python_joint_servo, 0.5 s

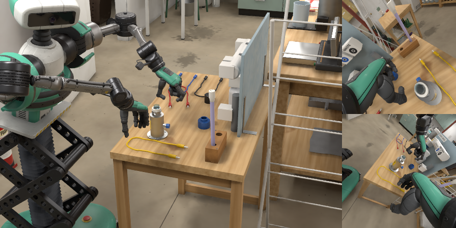R joints -39 134 47 117 136 -37 -43, 437 -70 918, 1 -1 -100, 12 99 -1, 59, tips 15 10 124, 21 84 125, 4 84 125, -12 85 122, -27 84 111. L joints 103 73 -93 130 -122 67 -120, 484 207 902, 1 -2 -100, -100 8 -1, 29, tips 16 -17 107, 16 -77 108, 6 -43 74, -10 -40 63, -21 -39 58. Torso joints 190. Base. Camera 1074 -1441 1760, -30 83 -46, 94 33 -2
right.servo_j([-0.682, 2.342, 0.812, 2.037, 2.365, -0.649, -0.756])
right.gripper.move(0.059)
right.move_thumb(0.015, 0.010, 0.124)
right.move_index(0.021, 0.084, 0.125)
right.move_middle(0.004, 0.084, 0.125)
right.move_ring(-0.012, 0.085, 0.122)
right.move_little(-0.027, 0.084, 0.111)
left.servo_j([1.797, 1.279, -1.627, 2.276, -2.126, 1.162, -2.094])
left.gripper.move(0.029)
left.move_thumb(0.016, -0.017, 0.107)
left.move_index(0.016, -0.077, 0.108)
left.move_middle(0.006, -0.043, 0.074)
left.move_ring(-0.010, -0.040, 0.063)
left.move_little(-0.021, -0.039, 0.058)
torso.move(0.190)
base.move(0.000, 0.000, 0.000)

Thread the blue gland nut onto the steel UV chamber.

right.servo_j([-0.685, 2.343, 0.812, 2.035, 2.366, -0.648, -0.757])
right.move_ring(-0.012, 0.086, 0.122)
right.move_little(-0.028, 0.088, 0.110)
left.servo_j([1.791, 1.162, -1.674, 2.138, -2.237, 1.318, -1.771])
left.move_index(0.016, -0.077, 0.107)
left.move_ring(-0.010, -0.040, 0.066)
